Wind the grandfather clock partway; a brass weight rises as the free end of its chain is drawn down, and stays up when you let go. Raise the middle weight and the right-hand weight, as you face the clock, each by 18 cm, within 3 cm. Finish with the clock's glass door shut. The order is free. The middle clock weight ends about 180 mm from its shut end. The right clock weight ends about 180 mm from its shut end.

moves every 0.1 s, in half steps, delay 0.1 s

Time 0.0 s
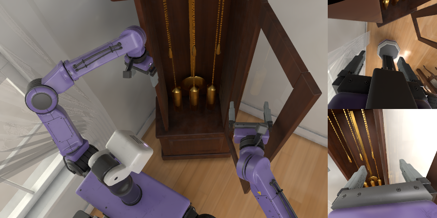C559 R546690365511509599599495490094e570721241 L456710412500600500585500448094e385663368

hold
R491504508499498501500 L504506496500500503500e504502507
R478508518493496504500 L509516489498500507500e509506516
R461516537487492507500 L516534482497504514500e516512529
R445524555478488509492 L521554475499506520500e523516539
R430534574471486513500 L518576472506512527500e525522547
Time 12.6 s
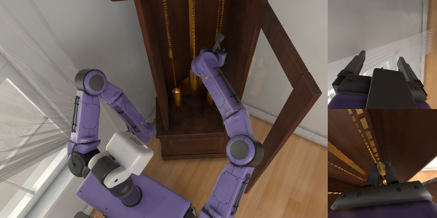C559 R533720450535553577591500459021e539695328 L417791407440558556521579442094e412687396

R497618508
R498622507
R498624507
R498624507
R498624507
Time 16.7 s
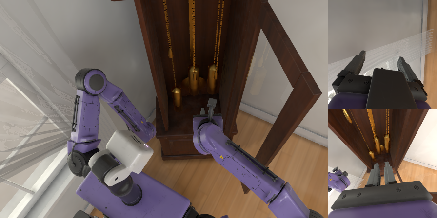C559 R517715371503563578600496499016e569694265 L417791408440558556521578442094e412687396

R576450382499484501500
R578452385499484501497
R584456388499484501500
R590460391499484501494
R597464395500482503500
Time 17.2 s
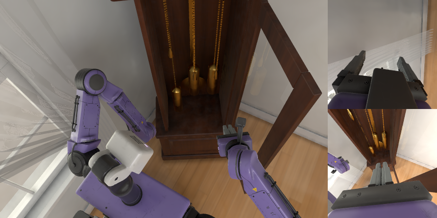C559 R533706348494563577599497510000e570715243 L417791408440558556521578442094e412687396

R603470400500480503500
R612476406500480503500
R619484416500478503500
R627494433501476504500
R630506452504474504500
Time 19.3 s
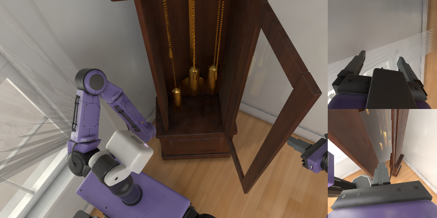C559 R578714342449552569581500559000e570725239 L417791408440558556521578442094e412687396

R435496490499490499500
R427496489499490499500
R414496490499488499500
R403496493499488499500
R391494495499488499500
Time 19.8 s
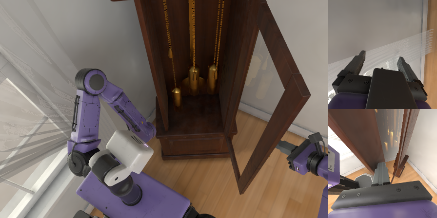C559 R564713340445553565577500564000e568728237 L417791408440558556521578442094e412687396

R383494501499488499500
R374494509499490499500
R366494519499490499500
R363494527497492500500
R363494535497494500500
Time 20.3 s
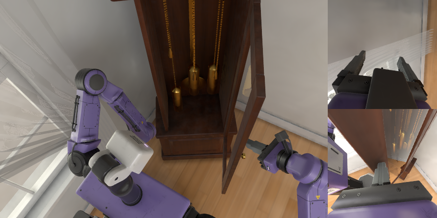C559 R539712342441554560572500570000e569726238 L417791408440558556521578442094e412687396

R366494544499496499500
R368494553499498499500
R374494561499500499500
R376494570499504499500
R382494578499506499500
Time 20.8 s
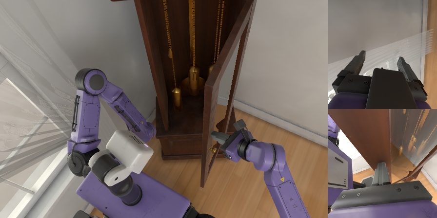C559 R513711352441556558570500571000e571710248 L417791408440558556521578442094e412687396

R387494584499508499500e490396600
R392494593499510499500e478396608
R398494599500512500500e464396614
R405494606500514500500e447396613
R410492612499516499500
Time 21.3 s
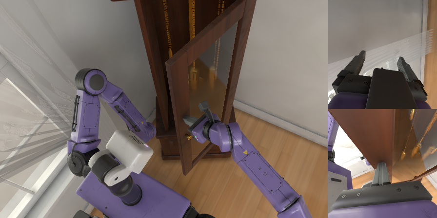C559 R491710369446558560575500567000e566689269 L417791408440558556521578442094e412687396

R420492619499520499500
R428492622500522497500
R438494621500524497500
R448494620500524497500
R458492613499524499500
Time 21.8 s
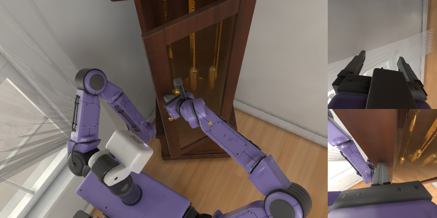C559 R476709392455561566583500556000e549673291 L417791408440558556521578442094e412687396

R467492608499524499500
R476494600499524499500e415476564
R482494591500522497500
R488494580501520499500
R492494571501518499500
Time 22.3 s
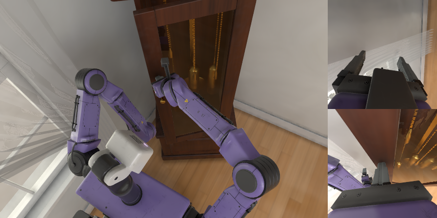C559 R469708412467562571590500543000e533669304 L417791408440558556521578442094e412687396

R495494559500516500500
R497496552500514500500
R497496541500512500500
R499498531500510500500
hold
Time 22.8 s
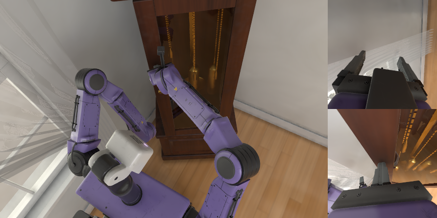C559 R468708423474563573594500533000e525669311 L417791408440558556521578442094e412687396

hold
hold
hold
R499500482
R498500460503498500520
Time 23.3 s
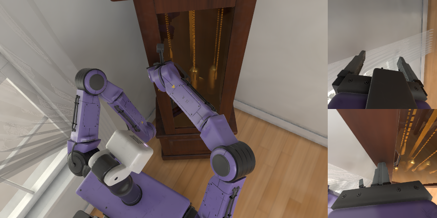C559 R468708425475563574595500531000e524669311 L417791408440558556521578442094e412687396

R499498432503496500500
R501496414504494502540e526470429
R500496409503494500532
R498498414501494501525
R498500428501496501500
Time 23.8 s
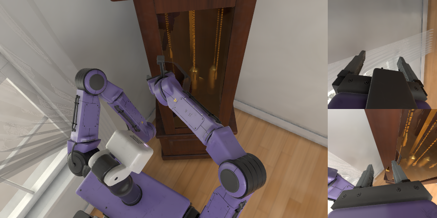C559 R468707409473561575594500534070e529664298 L417791408440558556521578442094e412687396

R499500443501496501500
R500500465
R501500480
hold
hold
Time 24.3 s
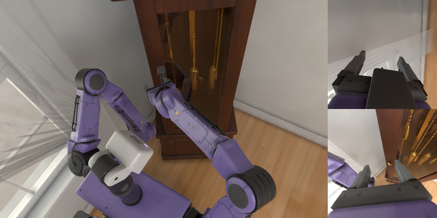C559 R468707402471560575593500536070e531663292 L417791408440558556521578442094e412687396

hold
hold
hold
hold
hold
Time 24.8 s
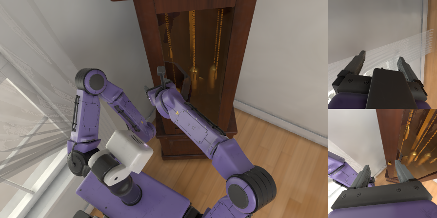C559 R468707402471560575593500536070e531663292 L417791408440558556521578442094e412687396

hold
hold
hold
hold
hold
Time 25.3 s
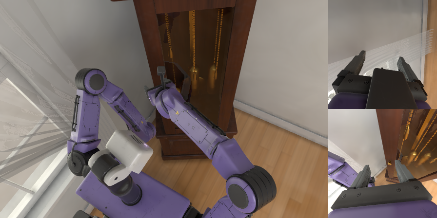C559 R468707402471560575593500536070e531663292 L417791408440558556521578442094e412687396

done
